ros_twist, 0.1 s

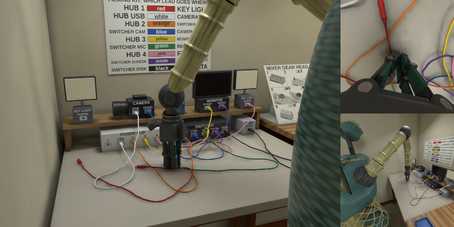R 676 -115 23, 0 0 -100, 35 -94 0, 11. Base. Camera 21 451 431, 73 -63 -26, -65 -76 -1

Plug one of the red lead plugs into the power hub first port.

twist: {linear: {x: 0.000, y: 0.000, z: 0.000}, angular: {x: 0.00, y: 0.00, z: 0.00}}
gripper: {position: 0.000}
cmd_vel: {linear: {x: 0.000, y: 0.000}, angular: {z: 0.00}}
